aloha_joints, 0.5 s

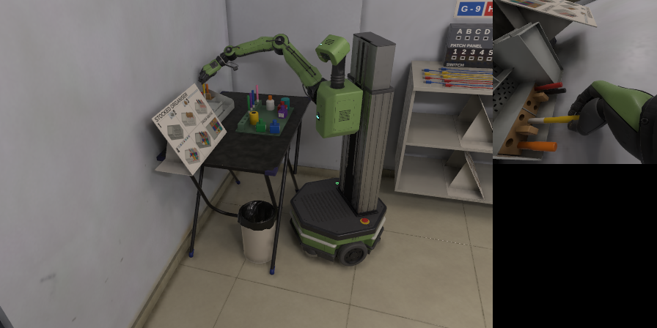R joints -27 131 69 27 80, 634 -523 880, 52 -41 -75, 73 67 14, 7, tips 14 36 125, 23 58 126, 6 58 125, -10 44 55. Torso joints 335. Base. Camera 780 1608 1628, -14 -84 -53, -98 20 -6
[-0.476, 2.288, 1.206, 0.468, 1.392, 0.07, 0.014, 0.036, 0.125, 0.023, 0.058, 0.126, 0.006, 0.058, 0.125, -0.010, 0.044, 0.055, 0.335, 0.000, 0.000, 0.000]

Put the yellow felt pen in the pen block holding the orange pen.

[-0.517, 2.267, 1.274, 0.352, 1.398, 0.00, 0.019, 0.051, 0.120, 0.021, 0.046, 0.122, 0.006, 0.054, 0.124, -0.010, 0.044, 0.055, 0.335, 0.000, 0.000, 0.000]
